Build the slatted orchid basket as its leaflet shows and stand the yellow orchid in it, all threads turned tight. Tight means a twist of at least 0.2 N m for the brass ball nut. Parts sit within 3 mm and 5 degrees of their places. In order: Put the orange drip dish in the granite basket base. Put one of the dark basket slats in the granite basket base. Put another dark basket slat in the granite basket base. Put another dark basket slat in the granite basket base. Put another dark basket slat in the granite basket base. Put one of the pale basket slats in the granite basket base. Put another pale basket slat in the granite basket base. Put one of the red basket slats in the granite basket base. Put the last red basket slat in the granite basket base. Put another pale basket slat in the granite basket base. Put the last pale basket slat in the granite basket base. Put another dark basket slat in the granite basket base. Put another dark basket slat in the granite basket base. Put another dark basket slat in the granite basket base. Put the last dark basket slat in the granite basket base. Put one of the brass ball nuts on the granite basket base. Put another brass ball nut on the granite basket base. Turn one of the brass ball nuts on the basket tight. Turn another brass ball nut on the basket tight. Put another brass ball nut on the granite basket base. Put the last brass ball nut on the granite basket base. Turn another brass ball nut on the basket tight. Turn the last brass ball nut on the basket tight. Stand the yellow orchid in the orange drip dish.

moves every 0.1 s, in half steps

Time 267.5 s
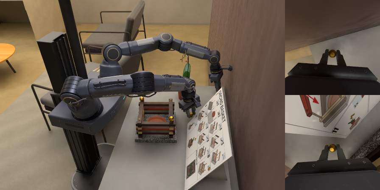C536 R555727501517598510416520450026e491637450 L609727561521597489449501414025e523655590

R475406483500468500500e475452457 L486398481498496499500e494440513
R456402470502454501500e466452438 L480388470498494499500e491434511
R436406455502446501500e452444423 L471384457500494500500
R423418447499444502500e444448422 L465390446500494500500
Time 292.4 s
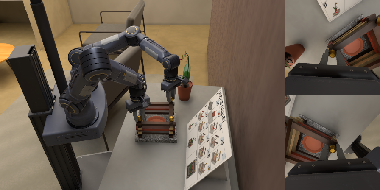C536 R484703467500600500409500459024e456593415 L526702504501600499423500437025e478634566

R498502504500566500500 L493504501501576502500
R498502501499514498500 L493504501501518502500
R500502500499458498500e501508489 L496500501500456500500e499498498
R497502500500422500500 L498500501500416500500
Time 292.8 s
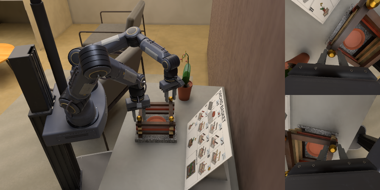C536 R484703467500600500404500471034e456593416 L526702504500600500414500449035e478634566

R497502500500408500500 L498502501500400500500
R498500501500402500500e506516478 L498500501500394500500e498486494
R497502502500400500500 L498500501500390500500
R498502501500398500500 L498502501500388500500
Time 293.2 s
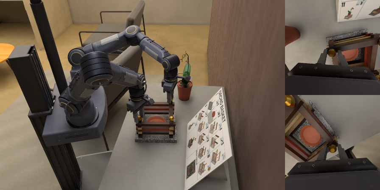C536 R484703467500600500446500416034e457596412 L526702504500600500474500404035e478632565

R498502501500400500500e507522479 L497500502500390500500e496486495
R498502501500398500500 L497500502500390500500
R498502501500400500500e508524478 L498502501500390500500
R498500501499400498500 L498500501500388500500
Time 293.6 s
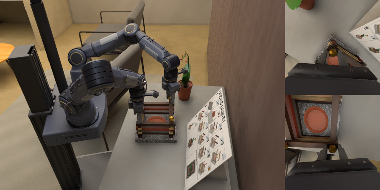C536 R484703467500600500508500400034e459601407 L526702504500600500542500409035e477628563

R498502501499400498500e507526479 L498500501500388500500e495486494
R497502502500400500500 L498500501500390500500
R497502502500402500500 L498502501500392500500
R497502500499402498500e508526481 L498500501499392498500e494482492
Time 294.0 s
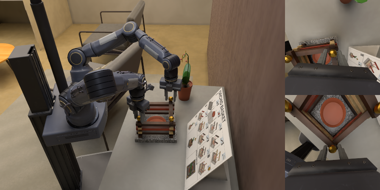C536 R484703467500600500579500439034e460606403 L526702504500600500598500479035e476625561

R497502500499402498466 L496502501500394500466
R498502501500412500500 L497502502500404500500
R497502502498434501500e507520489 L498500501500428500500
R497500502500488500500 L496500501500486500500
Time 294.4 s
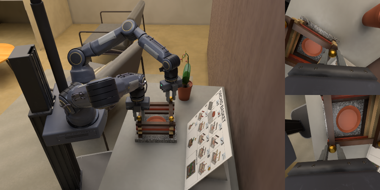C536 R484703467500600500600500497025e462612400 L526702504500600500589500546025e474621559

R498500501499542498500 L493500501500546500500e503510510
R500500503499578498500 L493500501500586500500
R500500503500594500500e492472516 L493500501500604500500
R500500503502598499500 L493500501500612500500
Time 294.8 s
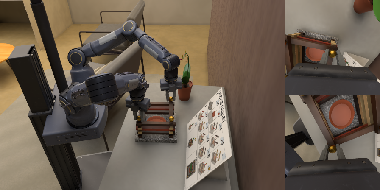C536 R484703467500600500588500452025e461608402 L526702504500600500600500497025e475624561

R498500501502600499500e491474517 L493500501498614501500e506522511
R498500501500602500500 L493500501498612501500
R498500501500602500500 L493500501500614500500
R498500501500600500500e492476519 L493500501500612500500e506518508
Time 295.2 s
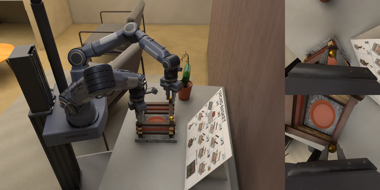C536 R484703467500600500532500405025e459602407 L526702504501600500566500425025e476627563

R498500501499598498500 L494500499500612500500
R498500501499602498500 L494500499501614502500
R498500501500600500500e490480520 L494500499501612502500e505518506
R498500501500600500500 L494500499500614500500
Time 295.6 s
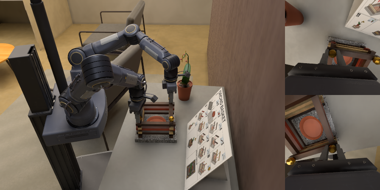C536 R484703467500600500461500408025e458597411 L526702505501600500493500400025e477631565

R498500501500600500500e492482519 L494500499500614500500
R498500501499600498500 L494500499500614500500
R498500501499598498510 L494500499501612502510e502518506
R498500501500588500509 L494500499501598502509
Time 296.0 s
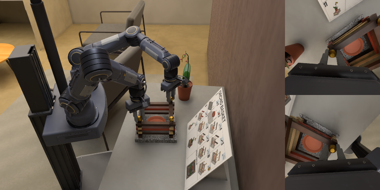C536 R484703467500600500409500458025e456593415 L526702505500600500423500436025e478634566

R498500501500570500500 L494500499500578500500
R498500501500514500500e499500498 L494500499500520500500
R498500501500458500500 L494500499500458500500
R498502501500422500500 L498500501500416500500e498492497
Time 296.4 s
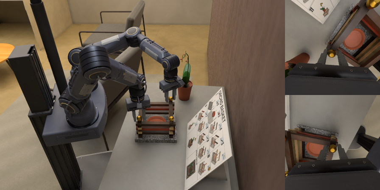C536 R484703467500600500404500471034e456593416 L526702504500600500414500449034e478634566

R497502502499408498500 L498502501500400500500
R498502501499402498500e507518479 L498502501500392500500
R497502500500398500500 L498500501500390500500
R498502501500398500500 L498500501500390500500e496490498
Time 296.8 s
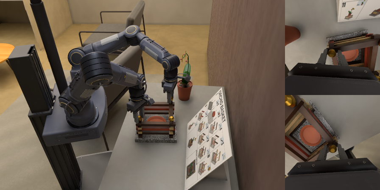C536 R484703467500600500447500415034e457597412 L526702504500600500474500403034e477631565

R497502502500402500500 L496500501498392501500
R497502502500402500500e508522478 L497502502498390501500
R498502501500402500500 L498500501500392500500
R498502501499402498500e507524479 L498500501502392499500e494484492
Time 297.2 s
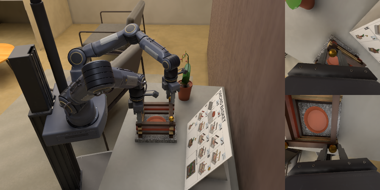C536 R484703467500600501517501401034e459601407 L526702504499600500552500414034e477628563

R498502501499400498500 L498500501500390500500
R497502500500400500500 L496502501500390500500
R498500501500400500500e508526481 L497500502500390500500e494482492
R497502502499400498500 L498500501500390500500
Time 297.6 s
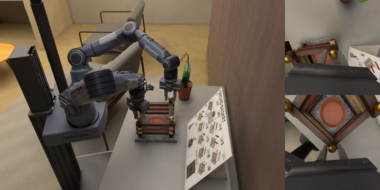C536 R484703467500600501579500439034e460607403 L526702504500600500598500479034e476625562

R498502501499402498466e509528483 L498502501500394500466
R498502501498412501500 L498500501500404500500
R498502501498430501500 L497500502500422500500e495488494
R498500501499458498500 L497500502500452500500
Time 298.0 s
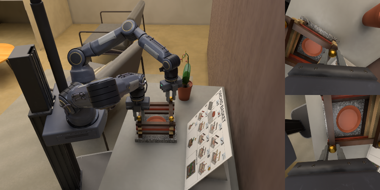C536 R484703467500600500600500498025e462612400 L526702504500600500588500547025e475622559

L493500501500484500500
hold
hold
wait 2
R498500501502526499500 L493500501500532500500
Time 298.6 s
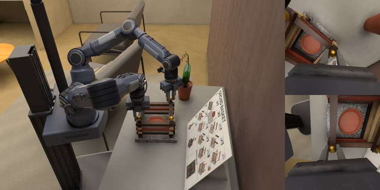C536 R484703467500600500600500504025e462612400 L526702504500600500584500554025e474621559

R498500501502558499500e493486508 L493500501500566500500
R498500501500580500500 L493500501500590500500e506516511
R498500501500594500500 L493500501500606500500
R498500501500602500500 L493500501500614500500
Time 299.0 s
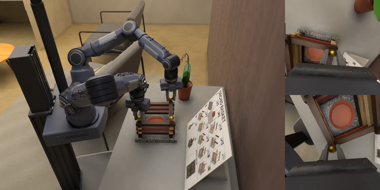C536 R484703467500600501588500453025e461608402 L526702504500600500600500498025e475624561

R498500501500602500500e492472519 L493500501500614500500e507520512
R498502501500602500500 L493500501500614500500
R497502502500600500500 L493500501500612500500
R497500502501600502500e492476519 L493500501500614500500e505518509
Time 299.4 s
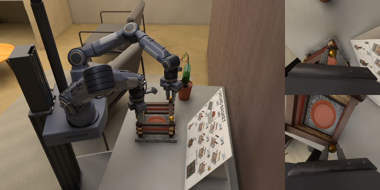C536 R484703467500600500534500406025e459602406 L526702504501600500568500426025e476627563

R497500502501602502500 L493500501500614503500
R497500502500600500500 L493500501500612503500
R497502502500602500500e492480519 L493500501500614500500e505518506
R497500502500600500500 L493500501500614500500
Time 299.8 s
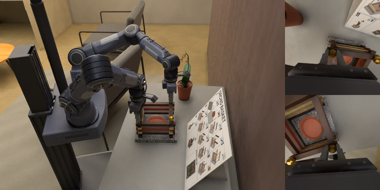C536 R484703467500600500460500408025e457597411 L526702505501600500492500400025e477631565

R497500502500598500500 L493500501501612502500
R497500502500600500500e494482518 L493500501501614502500e504516502
R497500502500598500510 L494500499501610502510
R497500502500588500509 L494500499500600500509
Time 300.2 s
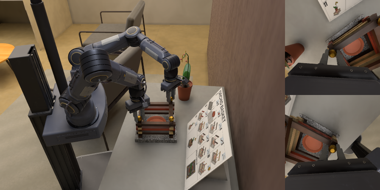C536 R484703467500600500410500457025e456594415 L526702505500600500423500436025e478634566

R497500502500568500500 L494500499498578501500
R498500504500514500500 L494500499500518500500e501508502
R498500501500460500500 L497502502500456500500
R499502498500424500500e504516479 L498502501500416500500
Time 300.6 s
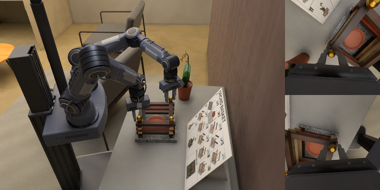C536 R484703467500600500404500470034e456593416 L526703504500600500414500449034e478635566

R498502501500406500500 L498500501500400500500
R498504501500400500500 L498500501500392500500
R498502501500402500500e507520479 L498500501500392500500e498488494
R498502501500398500500 L498500501500388500500
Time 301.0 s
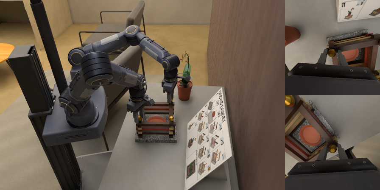C536 R484703467500600501447500415034e457597411 L526702504500600500474500403034e478632565

R498502501499400498500e506522478 L497502502500390500500
R497502502499400498500 L498500501500390500500
R496500501500400500500 L496502501500390500500e495486494
R498500501500398500500 L498500501500388500500
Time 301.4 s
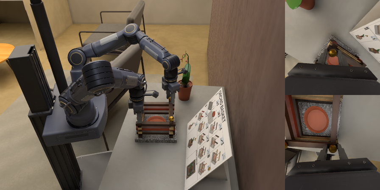C536 R484703468500600500509500400034e459602407 L526702504500600500543500410034e477629563

R498502501500402500500e508524478 L498500501500392500500
R498502501500400500500 L498500501499390498500e495484494
R498502501502400499500 L497502502499390498500
R497502502500400497500e506526482 L497500502500390500500
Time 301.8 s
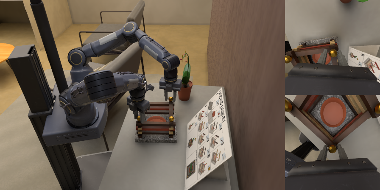C536 R484703467500600501580501440034e460607403 L526703504500600500598500480034e476625562

R496502501499404498466 L498500501500394500466
R498502501499412498500 L497502500500404500500e495488491
R498502501500434500500 L497500502500428500500
R497500502500486500500 L497500502500486500500
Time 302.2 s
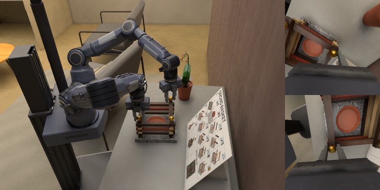C536 R484703467500600501600500497025e462612400 L526702504500600500589500545031e475622560

R498500501500540500500e498490507 L498500501500544500500
R498500501500578500500 L493500498500586500500
R498500501500594500500e494474518 L493500498500604500500e507518512
R498500501500600500500 L493500498498614501500
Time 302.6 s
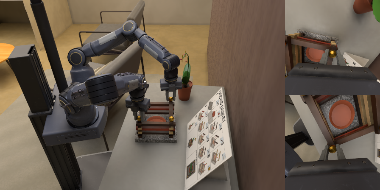C536 R484703467500600501588500452025e461608402 L526702505500600501600500497025e475624561

R498500501500600500500e492474519 L493500498498612501500
R498500501500600500500 L493500498498612501500
R498500501500600500500 L493500498498614501500e506520511
R497500502500600500500 L492500499500614503500
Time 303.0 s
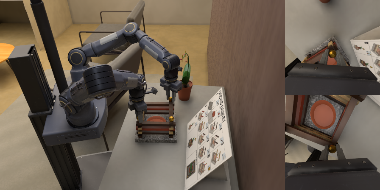C536 R484703467500600500534500406025e459603406 L526702505501600500567500426025e477628563

R497500502500602500500e493478521 L492500499501614502500
R497500502501600502500 L492500499501614502500
R497500502501600502500 L492500499500612503500e505520506
R497500502500600500500 L492500499500612503500
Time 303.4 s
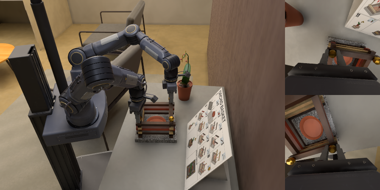C536 R484703467500600501461501408025e457598410 L527702504501600500492500400025e477631565

R497500502500600500500 L490500500501612502500
R497500502500600500500e494484518 L490500500500612500500e504516505
R497500502500598500510 L490500500501612502510e504518505
R497500502500586500500 L491500502501600502509e504514502
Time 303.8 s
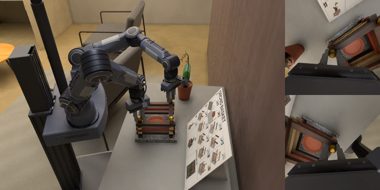C536 R484703467500600500409501458025e456594415 L526703504501600500423501436025e478634566

R497500502500566500500 L491500502501578502500e503510500
R498500501500512500500 L491500502501518502500
R498502501500458500500 L491500502500458503500
R498502501500422500500 L498500501500416500500
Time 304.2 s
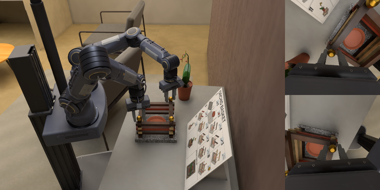C536 R484703467500600500403501477035e456593416 L525702504500600500410500456034e478635566

R498502501500408500500e507518479 L501502502500398500500e498488494
R498502501500402500500 L498502501500392500500
R498502501500400500500 L498502501500390500500e496488495
R498502501499400498500 L497500500500390500500
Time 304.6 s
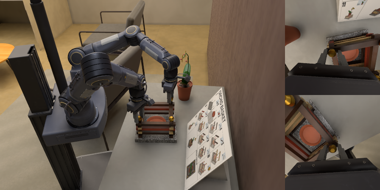C536 R484703467500600501447501415035e457597411 L526703504500600500474500403034e478632565

R498502501499400498500e506522478 L497500502500390500500e496486495
R497502502500400500500 L498500501499390498500
R497502500500400500500 L498502501500390500500
R498500501500398500500e507524479 L497500500500390500500e497486492
